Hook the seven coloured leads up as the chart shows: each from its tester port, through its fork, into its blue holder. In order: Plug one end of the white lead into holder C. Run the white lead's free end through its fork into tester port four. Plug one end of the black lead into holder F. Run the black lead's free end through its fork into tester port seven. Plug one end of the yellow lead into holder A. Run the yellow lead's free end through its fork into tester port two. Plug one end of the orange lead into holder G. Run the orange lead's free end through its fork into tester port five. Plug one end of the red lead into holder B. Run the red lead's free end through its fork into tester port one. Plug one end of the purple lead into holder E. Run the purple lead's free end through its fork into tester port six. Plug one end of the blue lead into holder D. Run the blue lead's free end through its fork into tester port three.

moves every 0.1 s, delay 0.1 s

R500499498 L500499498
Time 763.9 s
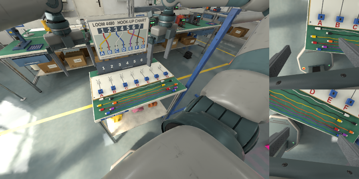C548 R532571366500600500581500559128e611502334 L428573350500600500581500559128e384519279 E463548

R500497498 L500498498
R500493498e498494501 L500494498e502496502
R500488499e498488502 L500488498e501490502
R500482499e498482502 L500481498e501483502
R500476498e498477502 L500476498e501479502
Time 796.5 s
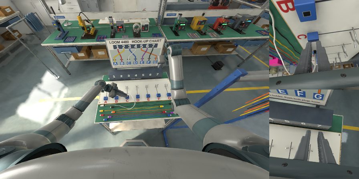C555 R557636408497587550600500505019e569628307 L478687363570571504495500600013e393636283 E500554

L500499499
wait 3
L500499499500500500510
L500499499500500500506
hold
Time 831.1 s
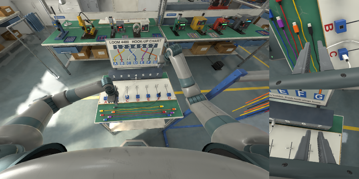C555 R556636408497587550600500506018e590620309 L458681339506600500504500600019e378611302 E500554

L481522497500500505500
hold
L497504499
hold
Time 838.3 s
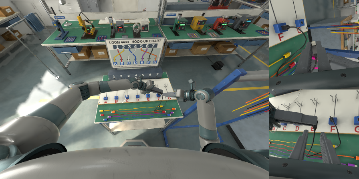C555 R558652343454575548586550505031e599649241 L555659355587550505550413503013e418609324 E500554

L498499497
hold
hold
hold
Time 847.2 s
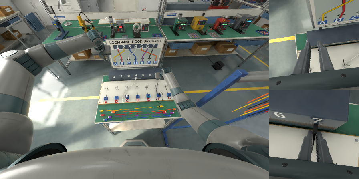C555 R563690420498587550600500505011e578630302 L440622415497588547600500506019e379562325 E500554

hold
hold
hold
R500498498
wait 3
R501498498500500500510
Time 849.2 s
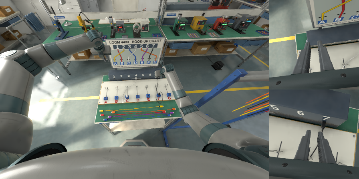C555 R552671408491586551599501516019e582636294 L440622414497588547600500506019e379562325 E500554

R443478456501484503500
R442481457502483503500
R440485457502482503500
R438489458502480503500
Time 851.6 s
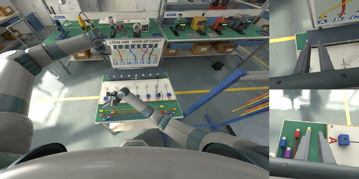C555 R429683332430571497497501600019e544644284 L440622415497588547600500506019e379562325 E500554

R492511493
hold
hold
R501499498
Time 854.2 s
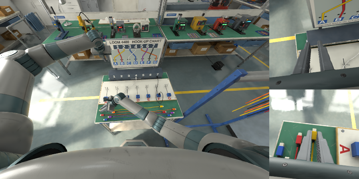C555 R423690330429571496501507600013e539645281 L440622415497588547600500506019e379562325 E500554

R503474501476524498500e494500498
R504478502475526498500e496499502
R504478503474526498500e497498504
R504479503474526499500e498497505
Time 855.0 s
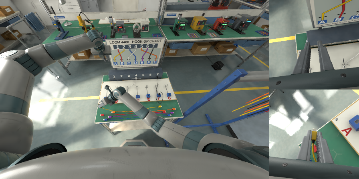C555 R425674332429571497554557562013e537644282 L440622415497588547600500506019e379562325 E500554

R504481504474526498500e495496505
R504482506474527498500e495495506
R504484508474527499500e497495508
R504486511474527499500e494495508
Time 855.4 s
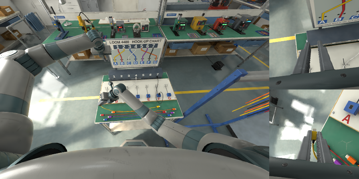C555 R426668334430571497569569521013e536643283 L440622415497588547600500506019e379562325 E500554

R503488513474526499500e496493512
R503491516474526498500e493492512
R503493518474526498500e494491513
R503494520474527498500e495490515
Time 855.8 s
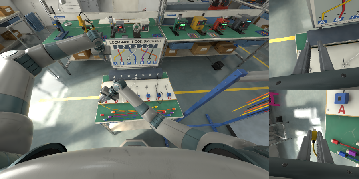C555 R427664339430571497570568477013e535641287 L440622415497588547600500506019e379562325 E500554

R503495521474527498500e493490513
R503496522474527498500e496489516
R503496522474527499500e495489515
R503496522475527499500e492490512
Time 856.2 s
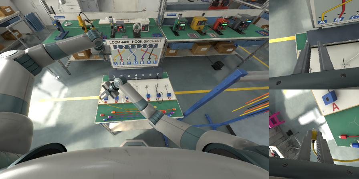C555 R428663346430571496557552437013e533638291 L440622414497588547600500506019e379562325 E500554

R503496522475526499500e494488515
R503500521475526498500e494488514
R503505520475526498500e492490511
R503520517477524498500e495493508
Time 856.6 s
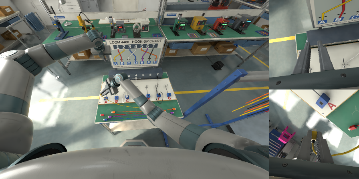C555 R429663354430571496533528410013e531634295 L440622414497588547600500506019e379562325 E500554

R502534513480521499500e497496505
R502538509484517499500e497498502
R502532506489512500500
R502520503494508500500
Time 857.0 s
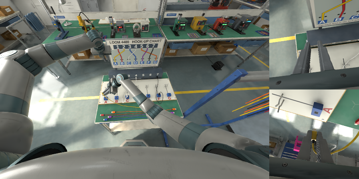C555 R429672359430571496512506401013e531634296 L440622414497588547600500506019e379562325 E500554

hold
R501502499
hold
hold
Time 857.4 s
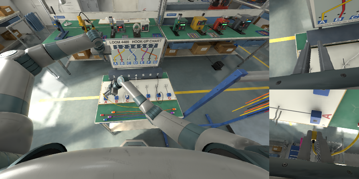C555 R429678360430571497505501400013e530634295 L440622414497588547600500506019e379562325 E500554

hold
hold
R500505500499499500500
R500511500e499493509
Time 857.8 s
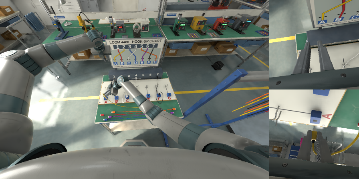C555 R429678360430571497505501400013e530634295 L440622414497588547600500506019e379562325 E500554

R501515500e502493510
R502514500e504495508
R502511500e502497506
R502508500
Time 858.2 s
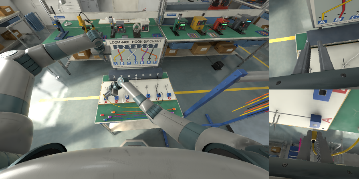C555 R429683360430571495506500400013e531633297 L440622414497588547600500506019e379562325 E500554

R501507499
R501507499
R501507498
R501509499500500499500
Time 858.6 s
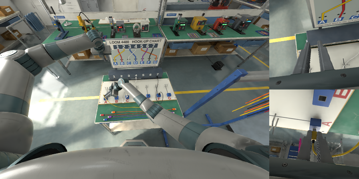C555 R429685360430571495506500400013e531633297 L440622414497588547600500506019e379562325 E500554

R501511499
R502512499500500498500
R502512498
hold
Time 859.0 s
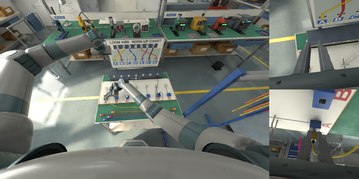C554 R429687361429571495507500400013e530633298 L440622415497588547600500506019e379562326 E500554

hold
R501502499
R501498499500501499500
R501497499
hold
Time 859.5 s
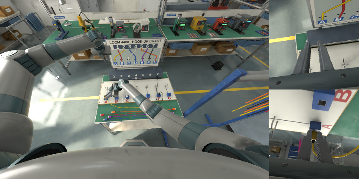C555 R429687360430571495506500400013e530633297 L440622415497588547600500506019e379562325 E500554

R501497499500500500500
hold
hold
hold
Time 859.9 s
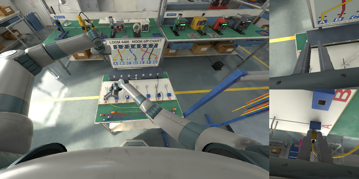C555 R429687360430572495506499400013e530633297 L440622414497588547600500506019e379562325 E500554

R501497499500500500510
R501497499500500501506
hold
hold
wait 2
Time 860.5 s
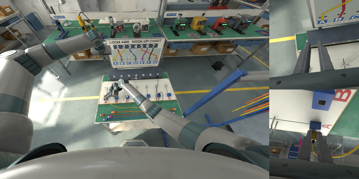C555 R429687360430571495506499400013e530633297 L440622414497588547600500506019e379562325 E500554

R502498499500500500500
hold
R505495499
R510486499
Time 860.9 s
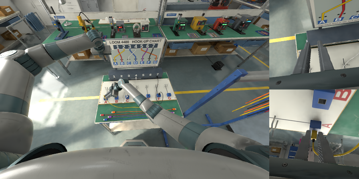C555 R429686360430571495506499400019e531633297 L440622414497588547600500506019e379562325 E500554

R520476497500500499500
R530467493500500498500
R540464485501500495500
R547467474501500491500e539510496
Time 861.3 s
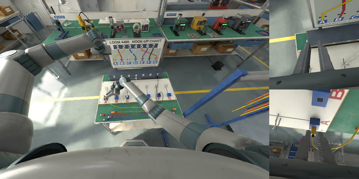C555 R436678359431572496506499400019e539636296 L440622414497588547600500506019e379562325 E500554

R553473467500499488500
R558478465500499487500
R563484469500499486500
R567491474500499486500
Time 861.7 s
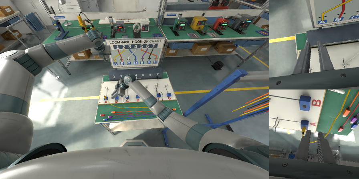C555 R451670350440580497505500400019e550639294 L440622414497588547600500506019e379562325 E500554

R570497481500499485500
R573502488500500485500
R574506491500500485500e545495502
R574508493500500486500
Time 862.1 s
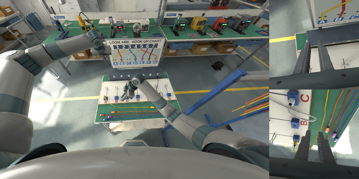C555 R478668343456590498505500400019e568640292 L440622415497588547600500506019e379562325 E500554

R574508493500499486500
R574508494500499486500
R574508493500499485500
R574508493500500485500e546487496
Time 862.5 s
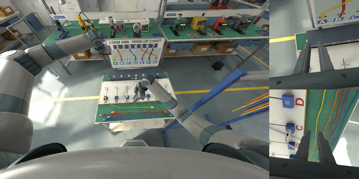C555 R503671340471596498506500400019e584638290 L440622414497588547600500506019e379562325 E500554

R573509493501500486500e554479500
R573511494501500486500e554477499
R569517496500500487500e546481495
R561525498500500488500
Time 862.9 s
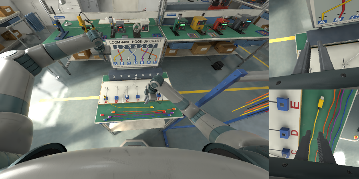C555 R525674338486599499505500400019e598633289 L440622415497588547600500506019e379562325 E500554

R548529499500500490500
R534526500500500492500
R521518500
hold
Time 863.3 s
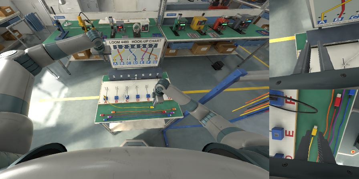C555 R543684338499600499505499400019e608630284 L440622415497588547600500506019e379562325 E500554

hold
hold
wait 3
R499499500
hold
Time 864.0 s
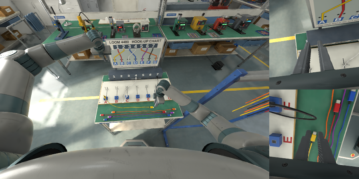C555 R545685338500600499505499400019e608630284 L440622415497588547600500506019e379562325 E500554

hold
hold
R494507497501504500500
R489515495501508500500
R487524494501509500500
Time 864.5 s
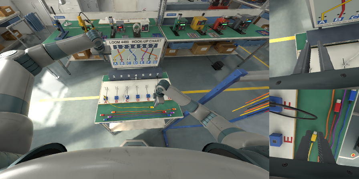C555 R544687338500600499503499400019e607632283 L440622415497588547600500506019e379562325 E500554

R489527496501508499500
R493526497501505500500
R497521499501503500500
R500512499
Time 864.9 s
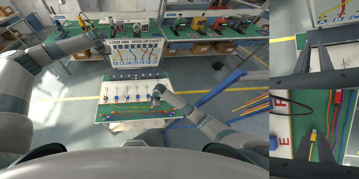C555 R540695337500600500495500400019e603635280 L440622415497588547600500506019e379562325 E500554

hold
R500501499
hold
hold
